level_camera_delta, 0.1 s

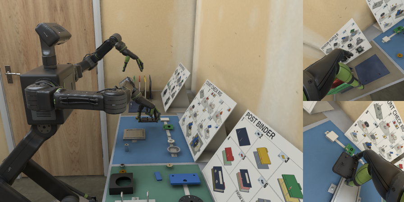R -16 500 1175, 1 99 -10, 100 0 6, 78, tips 16 3 125, 24 97 127, 6 95 125, -10 42 56, -22 42 51. L -122 301 1546, 1 100 0, -100 1 -6, 96, tips 15 12 123, 21 -106 124, 4 -106 125, -13 -107 122, -28 -104 102. Base. Camera 565, 0 32 95, 100 -1 0

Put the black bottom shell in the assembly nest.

R467500461496500501485t500518499i500496501m500486499r500499501l500500500 L500500500 B500500500
